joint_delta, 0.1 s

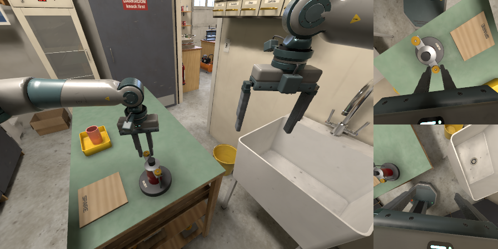R joints 120 42 -92 114 -62 97 -106, 488 -188 1180, 0 0 -100, 0 -100 0, 128. L joints 103 43 -99 117 -82 85 -93, 532 197 996, 0 0 -100, -24 97 0, 31. Torso joints 696. Base. Camera 143 6 1436, 80 6 -60, 7 -100 0

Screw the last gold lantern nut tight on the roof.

L509499488500503492854500
